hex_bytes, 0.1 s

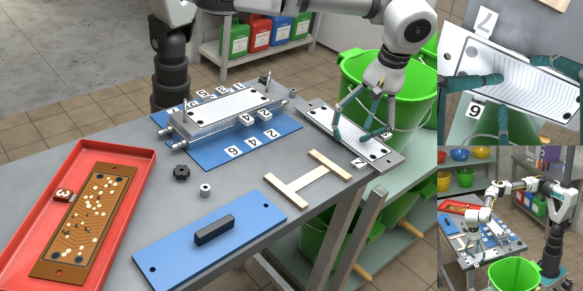R 367 563 755, -4 100 8, -50 -9 86, 62, tips 0 -17 194, 46 12 199, -46 12 199. Base. Camera 587, 4 63 77, 100 -7 0

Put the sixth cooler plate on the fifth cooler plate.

7FD8087C0800800800BC2800800800800800800800800800800800800
